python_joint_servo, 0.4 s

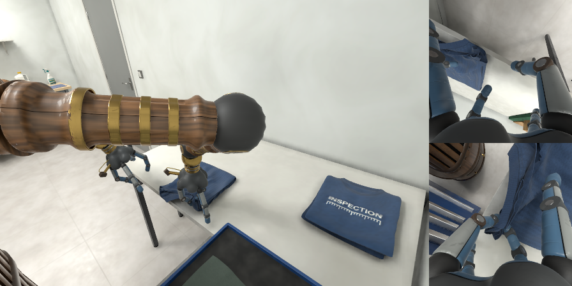R joints 40 83 -124 106 75 -54 84, 578 -131 46, -2 13 -99, 98 -21 -5, 2, tips 0 -11 179, 123 0 175, 1 11 180, -116 0 177. L joints 62 73 -128 138 26 -70 71, 487 156 112, 39 -15 -91, -85 32 -42, 70, tips 0 45 179, 146 0 158, 0 -45 179, -144 0 160. Torso joints 446. Base. Camera 175 -724 694, 61 64 -47, 69 -72 -8
right.servo_j([0.691, 1.443, -2.160, 1.849, 1.317, -0.934, 1.461])
right.gripper.move(0.002)
right.move_thumb(0.000, -0.011, 0.179)
right.move_index(0.123, 0.000, 0.175)
right.move_middle(0.001, 0.011, 0.180)
right.move_ring(-0.116, 0.000, 0.177)
left.servo_j([1.083, 1.271, -2.226, 2.405, 0.458, -1.225, 1.234])
left.gripper.move(0.070)
left.move_thumb(0.000, 0.045, 0.179)
left.move_index(0.146, 0.000, 0.158)
left.move_middle(0.000, -0.045, 0.179)
left.move_ring(-0.144, 0.000, 0.160)
torso.move(0.446)
base.move(0.000, 0.000, 0.000)

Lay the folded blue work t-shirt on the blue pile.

right.servo_j([0.752, 1.404, -2.089, 1.771, 1.558, -0.963, 1.374])
right.gripper.move(0.000)
right.move_thumb(0.000, 0.014, 0.163)
right.move_index(0.129, 0.000, 0.171)
right.move_middle(0.000, -0.024, 0.154)
right.move_ring(-0.117, 0.000, 0.177)
left.servo_j([1.060, 1.134, -2.311, 2.363, 0.201, -1.284, 1.329])
left.move_ring(-0.147, 0.000, 0.157)
